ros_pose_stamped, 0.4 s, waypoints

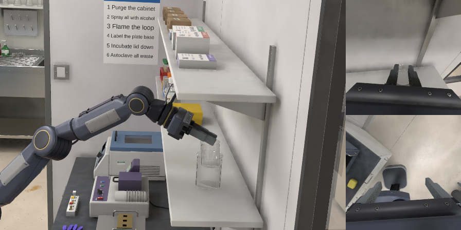R 421 -201 1239, 0 0 -100, 0 -100 0, 110. L 647 591 1441, 76 50 -41, 55 -83 0, 23. Camera 1479 -525 1904, -63 72 -28, 74 67 4
right_pose: {position: {x: 0.4206, y: -0.2008, z: 1.2393}, orientation: {x: 1.000, y: 0.000, z: -0.001, w: 0.000}}
right_gripper: {position: 0.1100}
left_pose: {position: {x: 0.6469, y: 0.5908, z: 1.4415}, orientation: {x: -0.805, y: -0.242, z: -0.519, w: 0.157}}
left_gripper: {position: 0.0231}

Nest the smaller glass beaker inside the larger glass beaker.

right_pose: {position: {x: 0.4204, y: -0.2009, z: 1.2393}, orientation: {x: 1.000, y: 0.000, z: 0.000, w: 0.000}}
left_pose: {position: {x: 0.6508, y: 0.5936, z: 1.4053}, orientation: {x: -0.827, y: -0.248, z: -0.483, w: 0.146}}
left_gripper: {position: 0.0245}
